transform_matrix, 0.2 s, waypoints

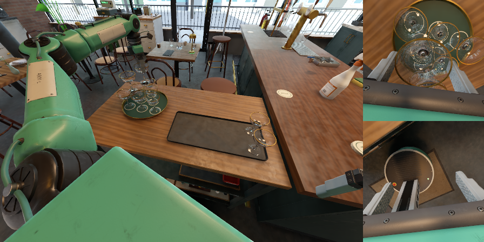R 350 -223 281, 0 -1 -100, 0 -100 1, 110. L 631 647 242, 0 0 -100, -50 -87 0, 89. Base. Camera 144 51 563, 56 36 -74, 53 -85 0
right matrix: 1.000 -0.001 0.003 0.350 -0.001 -1.000 -0.007 -0.223 0.003 0.007 -1.000 0.281; gripper: 0.110
left matrix: 0.867 -0.499 0.005 0.631 -0.499 -0.867 -0.003 0.647 0.006 0.001 -1.000 0.242; gripper: 0.089
base: 0.000 0.000 0.000

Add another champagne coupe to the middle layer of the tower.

right matrix: 1.000 -0.001 0.004 0.349 -0.001 -1.000 -0.004 -0.223 0.004 0.004 -1.000 0.281
left matrix: 0.863 -0.505 0.011 0.631 -0.505 -0.863 -0.006 0.647 0.012 0.000 -1.000 0.240; gripper: 0.084
base: 0.001 0.000 0.001
